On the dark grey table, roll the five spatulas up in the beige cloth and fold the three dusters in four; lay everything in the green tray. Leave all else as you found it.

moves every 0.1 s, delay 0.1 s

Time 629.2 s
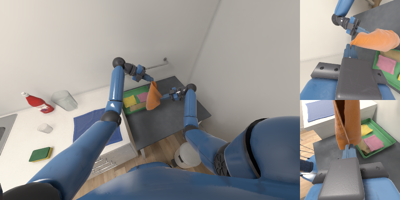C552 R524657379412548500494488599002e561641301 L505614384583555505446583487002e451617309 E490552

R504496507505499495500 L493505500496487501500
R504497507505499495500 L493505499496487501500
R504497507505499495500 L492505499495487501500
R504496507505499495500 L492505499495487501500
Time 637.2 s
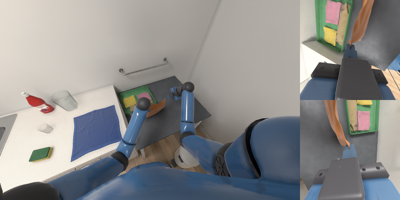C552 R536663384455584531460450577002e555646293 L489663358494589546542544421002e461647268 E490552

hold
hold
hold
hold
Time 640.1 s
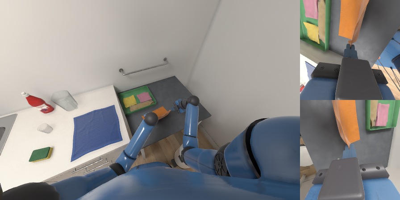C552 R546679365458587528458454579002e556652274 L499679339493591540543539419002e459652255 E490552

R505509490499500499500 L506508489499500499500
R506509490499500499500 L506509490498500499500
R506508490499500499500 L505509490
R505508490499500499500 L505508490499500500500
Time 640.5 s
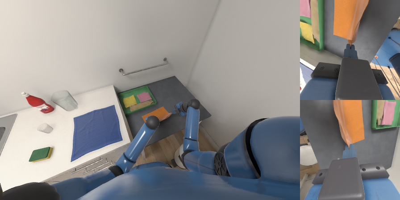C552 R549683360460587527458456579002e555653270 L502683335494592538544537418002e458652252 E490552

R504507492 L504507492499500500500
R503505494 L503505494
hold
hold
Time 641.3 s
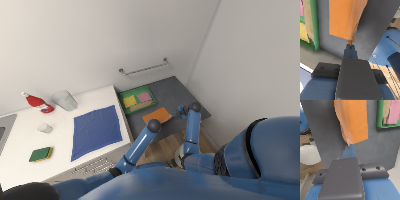C552 R551687357460588526457457580002e555654266 L504686331494593537543536417002e458653250 E490552

R499500502499500499500 L499500502499500499500
R498501505497500498500 L497501505
R496502508496500497500 L495502508498500499500
R495503511496500497500 L494503510497500499500
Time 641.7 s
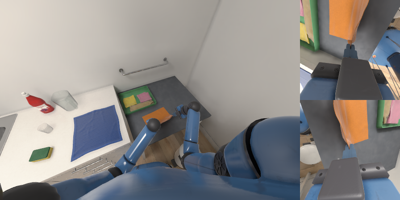C552 R550687358462589524457459581002e555654268 L503687332494593536544535417002e458653251 E490552

R495503511495501497500 L493503511497500498500
R495502511495500496500 L493503511497500498500
R495502511496500496500 L493503511498499498500
R495503511496500497500 L494502511498500498500
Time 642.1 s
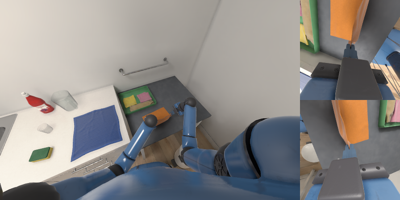C552 R548688362466592518455468583002e555652275 L500688337497595532544530416002e458652254 E490552

R495503510495500497500 L494503510497500498500
R494504510495500497500 L495504510496500498500
R494505510495501497500 L494505511495500498500
R494504510495500497500 L495504511495500497500
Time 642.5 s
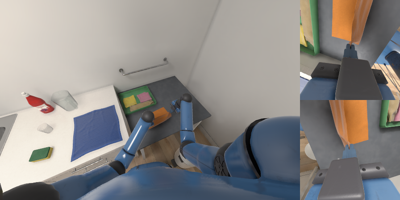C552 R546690367471595511454476585002e555650283 L497690341499596528545525414002e459651258 E490552

R495504510495500498500 L495505509495500497500
R495505510495500498500 L494505509495500498500
R495505510495500497500 L494505510495500498500
R495504510496500497500 L495504510495500497500
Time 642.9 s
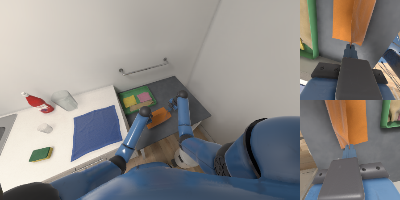C552 R543692372474597504454484587002e554647290 L495692346503598520546516413002e459649264 E490552

R495505510496500498500 L495505509496500497500
R495507509496500498500 L495506509496500498500
R495508509496500498500 L495508508496500498500
R495508508496500498500 L495508508497500498500
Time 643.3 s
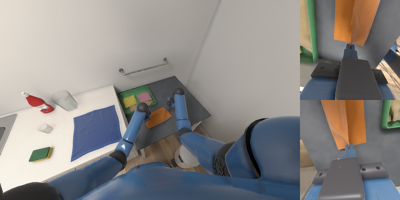C552 R541695376478597497453492588002e553644298 L493695350507599513547508412002e459647269 E490552

R496508508497500498500 L495508509497500498500
R496508508497500498500 L496508509496500498500
R496508509496500498500 L496508508496500498500
R495508509496500498500 L495508508497500498500
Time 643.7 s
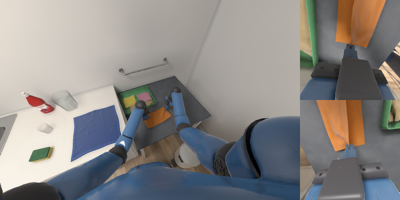C552 R539699380481598492453498588002e551640305 L491699354510599507547502412002e459645275 E490552

R495508508497500498500 L495509508497500498500
R496509507497500498500 L496509508497500498500
R496509507498500498500 L496509508497500499500
R496510507498500498500 L496510507498500499500
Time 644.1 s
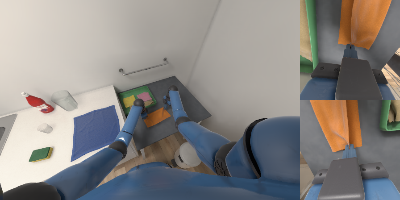C552 R537703384484598486453504588002e550634312 L489703358513599502547496412002e459642280 E490552

R497510507498500499500 L496510506498500499500
R497509507498500499500 L497510506498499499500
R497508505 L497508505
R498505503499500499500 L498505504499500499500
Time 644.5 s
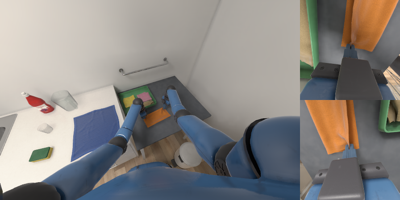C552 R536708387486598483453508588002e548626320 L487707361514599499547492412002e459639285 E490552

R499502501 L499502502
hold
hold
hold
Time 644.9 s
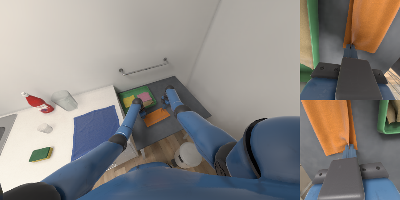C552 R535709388486597482453509588002e548623324 L487709362515599498547491412002e459638287 E490552

R500500500500500500514 L500500499500500500514
hold
hold
hold
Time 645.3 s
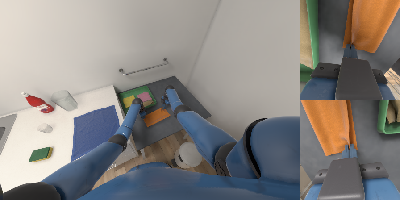C552 R535709388486597482453509588012e548622324 L487709362515599498547491412002e459638287 E490552

hold
hold
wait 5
R499500502502500501500 L499499502502500501500
R498499504503500502500 L498499505503500502500
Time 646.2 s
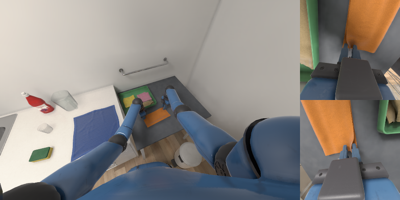C552 R535709388486597482453509588016e548622324 L487709362515599498547491412016e459638287 E490552

R496499506505501503500 L496500507505500503500
R495499509507501504500 L495499508507500504500
R495498509507500504500 L495497508507500504500
R496495508506500504500 L496494508506500503500
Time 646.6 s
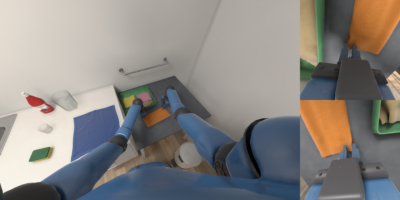C552 R533709391482598490454501589016e548626321 L485709365511599505547500412016e459639285 E490552

R497492506505500503500 L497492505505500502500
R498490503504500502500 L499490503504500502500
R499489501503500502500 L499490501503500502500
R500489500503500501500 L499489501503500501500
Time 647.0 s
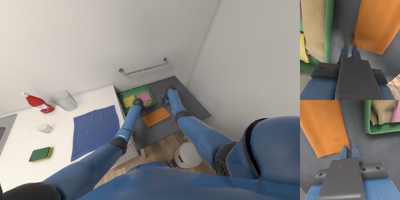C552 R532706393478597498454492588016e549629317 L484706367507599513547508412016e459640283 E490552

R500489500503500501500 L499489501502500501500
R499489500502500501500 L500489500502500501500
R500489500501500501500 L500489500502500501500
R500489499501500501500 L500490499501500501500
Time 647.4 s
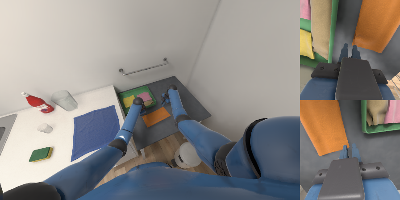C552 R532701394476597502454487588016e549633314 L483701368505598517547513412016e459641281 E490552

R500489499501500501500 L501489499501500501500
R500490499501500501500 L501489499
R500491499 L500491499501500501500
R500494500501500500500 L500494500
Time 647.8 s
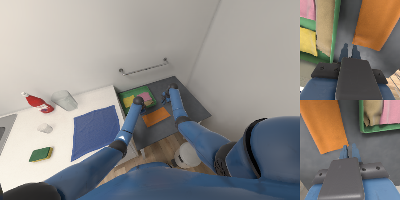C552 R532696393475597503454485588016e550634312 L484696368504598518547515413016e459642280 E490552

R500497500 L500497500
hold
hold
hold
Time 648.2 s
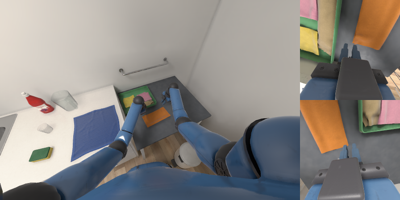C552 R532695393475597504454484587016e550635311 L484694368503598519546516413016e459642280 E490552

R500499498499503500540 L500494499502499499500
R499498497499507500540 L499487499503497497500
R498497495499511499540 L498481499504494496500
R497496494498514498540 L497477500506493496500
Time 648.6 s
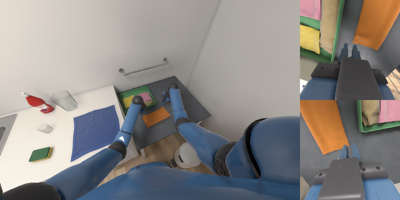C552 R532694392475597505461485591017e550635310 L483691367505597522550517415016e458643278 E490552

R497496493498515498540 L496475500507493495500
R497497493498515498540 L496474500506492495500
R497497494497515499533 L496474500506492495500
R497497494497515499500 L497475500507493495500
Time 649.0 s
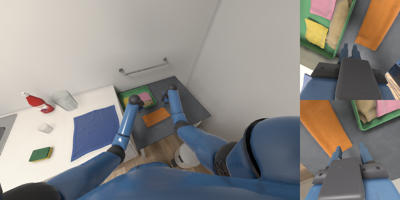C552 R531693390479598507482489598057e548638306 L482679368509594533561521423016e456645275 E490552

R497498492498515498500 L496476500506493495500
R495499491498515498500 L494476500506492495500
R494500491497515498500 L491477499506492495500
R493501490497515498500 L490479498506493495500
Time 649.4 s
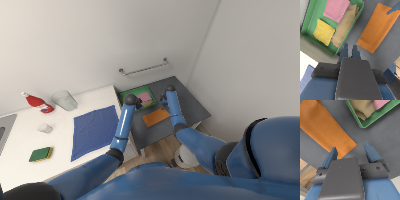C552 R529692386483598508506493600086e547641303 L479669367512589543571523433016e455647271 E490552

R493502490498515499500 L489479498506493495500
R494502490498515499500 L489479499506493495500
R493502489498515498500 L490479499506493495500
R493502489498515498500 L490479499506493496500
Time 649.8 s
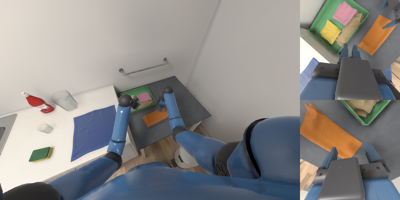C552 R526693382487599508528496596086e545643299 L475659367514584553579522443016e453648268 E490552

R493502489497515499500 L489479498506493496500
R493502490497515499500 L489479498506493495500
R493502490498515498500 L490479498506493495500
R493502489498515498500 L489479499506493495500
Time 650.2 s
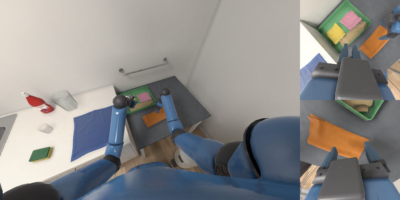C552 R523694377492599506550499587086e544644296 L470650366513578561587521455016e451649265 E490552

R493503489497515499500 L487479498506492495500
R494505491497514499500 L484480497507492495500
R495508492498513498500 L480481496508491494500
R495510491498513498500 L478481495508490493500
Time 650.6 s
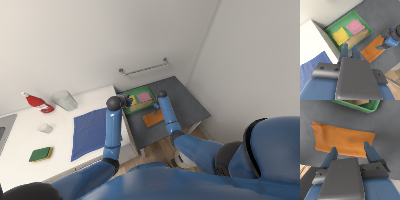C552 R520696373495600504568500573086e542645294 L463641365511570571593518467016e449650263 E490552

R494510491498514499500 L477481494508490494500
R494509492498513499500 L477481494508491494500
R495509492498513499500 L477482495508491494500
R495511492498513498500 L478482495508490494500
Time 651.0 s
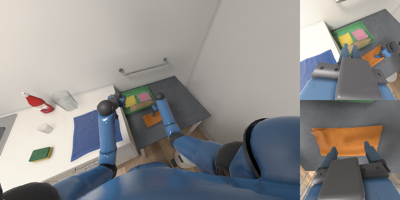C552 R517700369498600502582501558086e541646292 L453632363507560580598511483016e447652258 E490552

R496516494499509499500 L480486495509490493500
R498519497499505500500 L482491495509490493500
R499516498 L487495496507492495500
R500510500 L492498498505494497500
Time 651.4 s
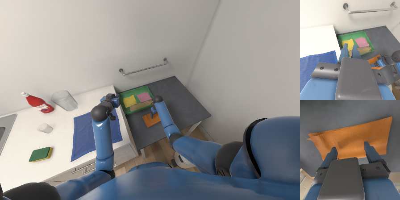C552 R516708367499600499588501547086e540646291 L445627360500549587600502499016e446653252 E490552

R500507500 L496500499
R500505500
L500500500500500500500
R500501500
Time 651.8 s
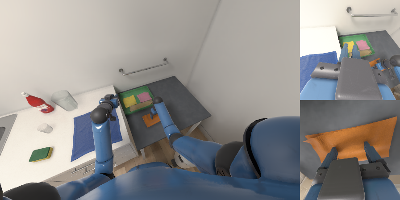C552 R516711367499600500588501547086e540646291 L443627360497546589600500503016e445654249 E490552

hold
hold
hold
R500501500
R500502500
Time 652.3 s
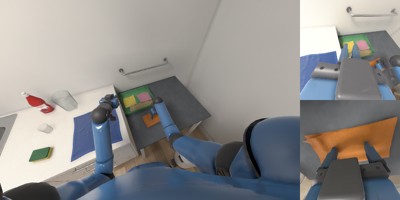C552 R516711367499600500588501547086e540646291 L443627360498546589600500503016e446654249 E490552

R500503500
R500503500
R500503499
hold
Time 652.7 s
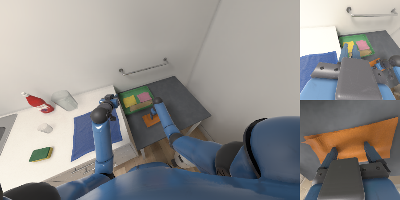C552 R516712367500600500588500547086e540646292 L443627360498546589600500503016e446654249 E490552

hold
R500503499500500500497
R500503499500500500496
R500503499499500500509
R501502500499500500497
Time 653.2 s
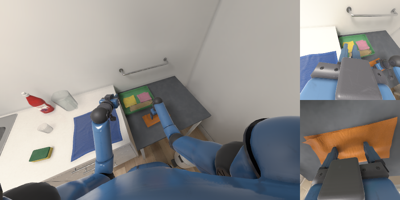C552 R516712367500600500588500547082e540646291 L443627360498546589600500503016e446654249 E490552

hold
R500503499
R500503499500500500496
hold
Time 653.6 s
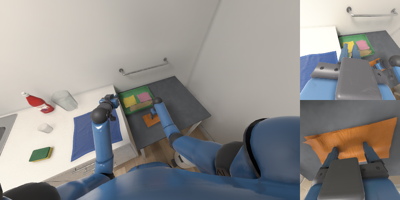C552 R516712367500600500588500547078e540646292 L443627360498546589600500503016e446654249 E490552

R500502499500500500497
hold
R500503499500500500497
hold
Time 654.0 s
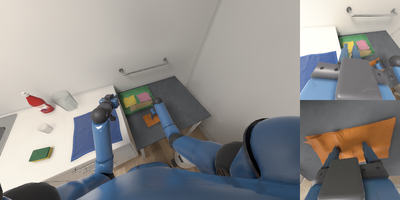C552 R516712367500600500588500547073e540646291 L443627360498546589600500503016e446654249 E490552

R501503499499500500497
hold
R501503499500500500497
hold
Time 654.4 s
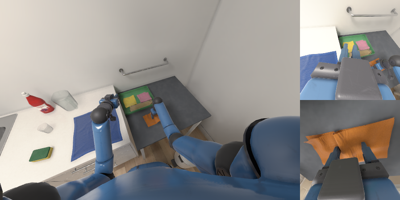C552 R516712367500600500588500547067e540646292 L443627360498546589600500503016e446654249 E490552

R500503499500500500497
hold
R500504499499500500497
hold
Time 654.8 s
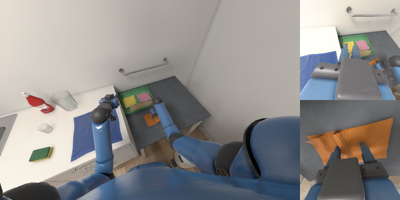C552 R516712368500600501588500547061e540646291 L443627360498546589600500503016e446654249 E490552

R501503499500500500497
hold
R500504499499500500497
hold
